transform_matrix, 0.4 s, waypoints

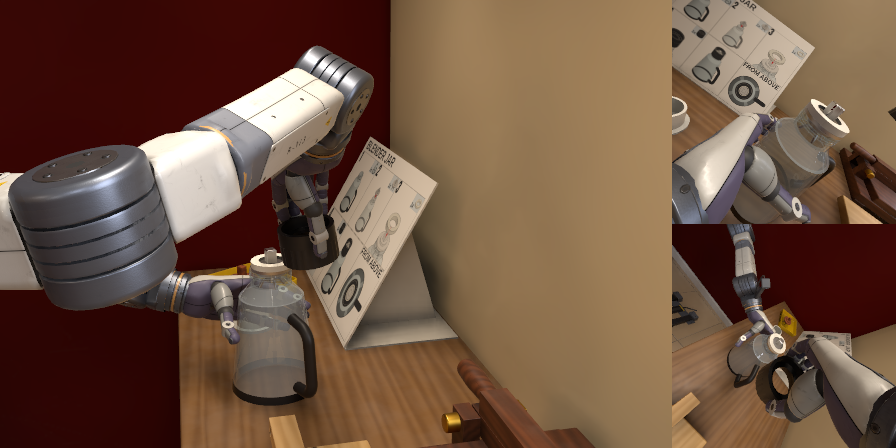R 575 -331 258, 18 -2 -98, 25 97 3, 63, tips 15 9 125, 21 87 125, 4 87 125, -13 79 122, -28 82 109. L 604 -213 96, 13 -93 -34, -99 -14 0, 96, tips 15 24 116, 21 -112 121, 4 -114 121, -12 -114 118, -28 -102 103. Base. Camera 12 -1028 541, 63 72 -29, 75 -66 -2
right matrix: -0.952 0.247 0.179 0.575 0.248 0.969 -0.016 -0.331 -0.177 0.030 -0.984 0.258; gripper: 0.063; thumb: 0.015 0.009 0.125; index: 0.021 0.087 0.125; middle: 0.004 0.087 0.125; ring: -0.013 0.079 0.122; little: -0.028 0.082 0.109
left matrix: 0.046 -0.990 0.134 0.604 -0.340 -0.142 -0.930 -0.213 0.939 -0.003 -0.343 0.096; gripper: 0.096; thumb: 0.015 0.024 0.116; index: 0.021 -0.112 0.121; middle: 0.004 -0.114 0.121; ring: -0.012 -0.114 0.118; little: -0.028 -0.102 0.103
base: 0.000 0.000 0.000

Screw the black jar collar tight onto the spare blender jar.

right matrix: -0.993 -0.075 0.093 0.586 -0.075 0.997 0.007 -0.283 -0.094 0.000 -0.996 0.259; gripper: 0.048; thumb: 0.018 0.051 0.115; index: 0.019 0.063 0.122; middle: 0.006 0.071 0.123; ring: -0.012 0.077 0.122
left matrix: 0.046 -0.989 0.137 0.605 -0.341 -0.145 -0.929 -0.212 0.939 -0.004 -0.344 0.097; thumb: 0.015 0.018 0.120; index: 0.021 -0.104 0.125; middle: 0.004 -0.105 0.125; ring: -0.012 -0.106 0.122; little: -0.028 -0.096 0.106
